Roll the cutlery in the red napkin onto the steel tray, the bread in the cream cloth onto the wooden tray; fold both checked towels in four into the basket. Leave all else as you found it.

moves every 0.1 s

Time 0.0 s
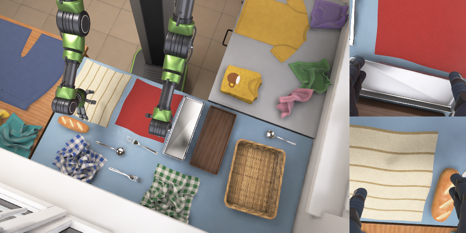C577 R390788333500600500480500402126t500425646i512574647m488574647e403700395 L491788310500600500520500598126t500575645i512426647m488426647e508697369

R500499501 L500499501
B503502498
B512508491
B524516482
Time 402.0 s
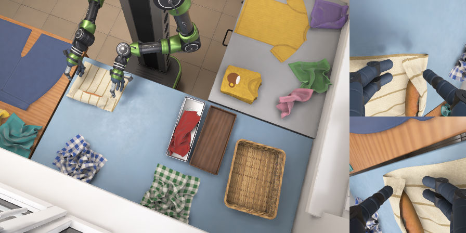C577 R362802380470583453549555567047t500468646i512531647m488531647e406745500 L423802357480582447472443422047t500533645i512468647m488468647e525758411

R503495502 L502493504
hold
L501499501
R500499500
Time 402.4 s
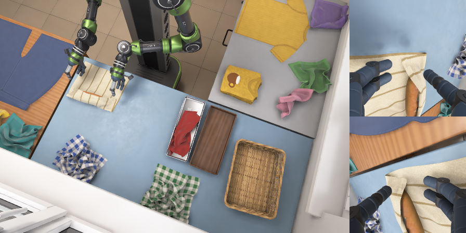C577 R363800381467582453548557566050t500466646i512533647m488533647e402744501 L424800357479582446471442424049t500534645i512467647m488468647e526758410

hold
hold
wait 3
R500500500 L500500499
hold
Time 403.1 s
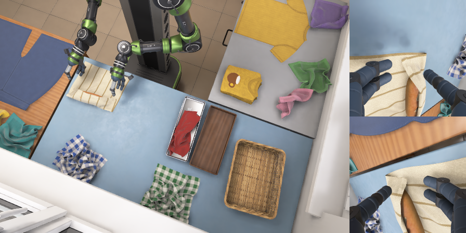C577 R363800381466582453548557566050t500466646i512533647m488533647e402745501 L424800357479582446471442424049t500534645i512467647m488468647e526758410

hold
hold
B499500500
B491500500
B476500500
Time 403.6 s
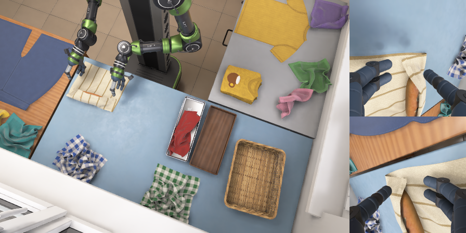C577 R363801381467582454548557567050t500466646i512533647m488533647e402745502 L424800358479582447471443423049t500534645i512467647m488468647e526758412

B460500500
B450500500
B447500500
B453500500
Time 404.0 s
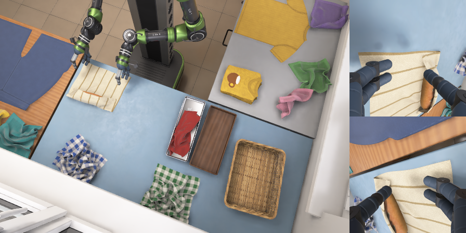C577 R370800400466582453548558566050t500466646i512533647m488533647e409744521 L431800377479581446471442424049t500534645i512467647m488468647e533758430

B465500500
R498502494 B483500500
hold
hold
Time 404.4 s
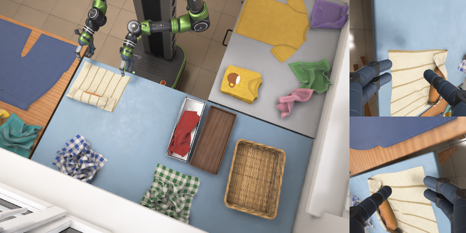C577 R374800410466582453548558566050t500466646i512533647m488533647e413745529 L435800387479581446471442424049t500534645i512467647m488468647e536758439

hold
hold
hold
hold
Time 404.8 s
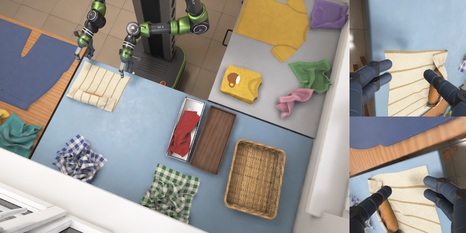C577 R373800408466582453548557566050t500466646i512533647m488533647e412745529 L434800385479582446471442424049t500534645i512467647m488468647e536758438

hold
hold
hold
L500500500
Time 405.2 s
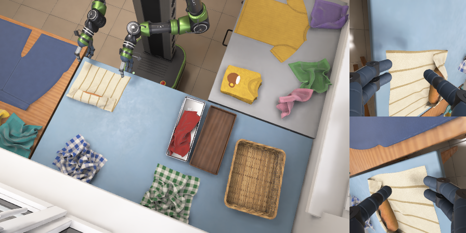C577 R373800408466582453548557566050t500466646i512533647m488533647e413745529 L434800385479582446471442424049t500534645i512467647m488468647e536758438

hold
hold
R502505502t500497500i500503500m500503500 L501505502t500502500i500497500m500497500
R503511503t500496500i500504500m500504500 L501511503t500504500i500496500m500496500
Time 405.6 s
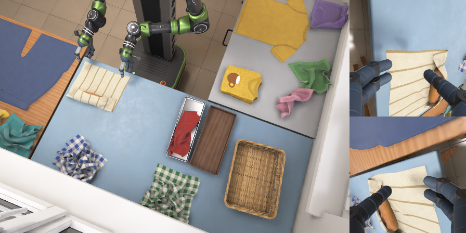C577 R373800408466582453548557566051t500465646i512533647m488533647e412745529 L434800385479582446471442424050t500534645i512467647m488467647e536758438

R504516504t500495500i500505500m500505500 L502516505t500504500i500495500m500495500
R505517504 L502517505t500504500
R505518504t500496500i500505500m500505500 L502517506t500504500i500496500m500496500
R505518504 L502518506t500504500i500496500m500496500
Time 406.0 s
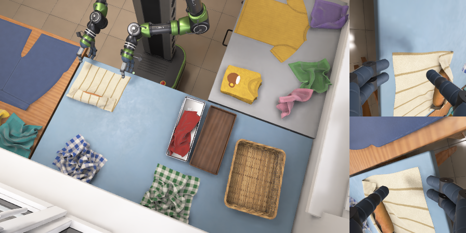C577 R375806409467582453548557566060t500461646i512538647m488538647e410745529 L435805387479582446471442424059t500539645i512463647m488463647e537758438

R505518504t500495500i500506500m500506500 L502518506t500504500i500496500m500496500
R505518504i500504500m500504500 L502518506t500504500i500496500m500496500
R505518504t500494500i500505500m500506500 L502518506t500504500i500496500m500496500
R505520504i500504500m500509501 L502518505
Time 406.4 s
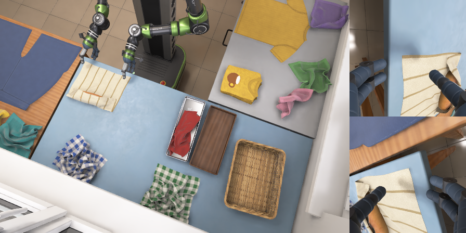C577 R376810411466582453548557566066t500456646i512543647m488536645e407745529 L435810388479582446471442424067t500543645i512459647m488459647e536758437

R503521502m500515502 L501517503
R502523500m500522503 L500516501
R500524498m500529504 L500515500
R499525497m500533505 L499515499
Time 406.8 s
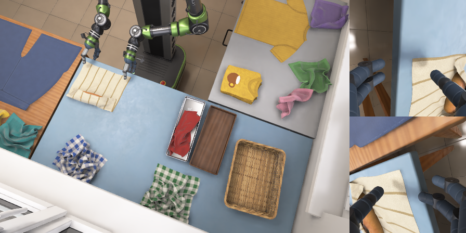C577 R378813413467582453548557567064t500453646i512546647m488522640e406745529 L436816390479581446471442424071t500545645i512457647m488457647e535758436

R498527495m500540506 L499515498501500499500
R498528494m500547507 L499514497
R497526494m500553507 L499511497
Rt500502500i500498500 Lt500499500i500501500m500501500
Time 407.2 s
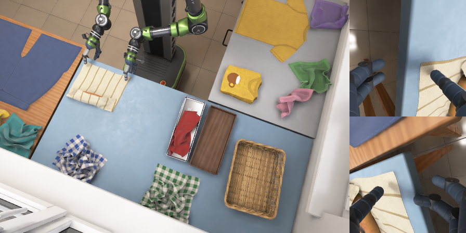C577 R378816414468582452548557566060t500453646i512546647m488515634e406745529 L436820390479582446471442424071t500545645i512457647m488457647e534759436

R496521493m500558508 L499503498t500495500i500504500m500504500
R496519494t500503500i500496500m500545513 L499500499t500497500i500503500m500503500
R496517495t500504500m500538515 L499499501t500496500m500503500
R497517496i500496500m500532515 L500499501t500491499i500506499m500507499
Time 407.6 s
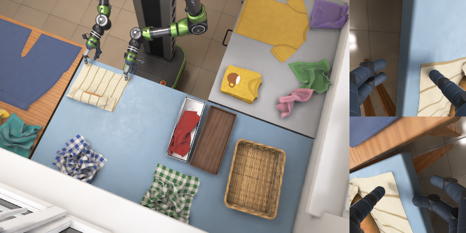C577 R378817414469582452548557566055t500456646i512543647m488513632e407745529 L436821390479582446471442424066t500542645i512459647m488459647e534759436

R496515496t500500499i500499500m500528515 L500499501t500498500i500501500m500501500
R496514496t500503500i500496500m500527515 L500499501t500493500i500506500m500505500
R496512497t500501500i500499500m500527515 L500499501t500497500i500503500m500502500
R496511497t500505500i500496500m500522515 L500498501t500495500m500504500
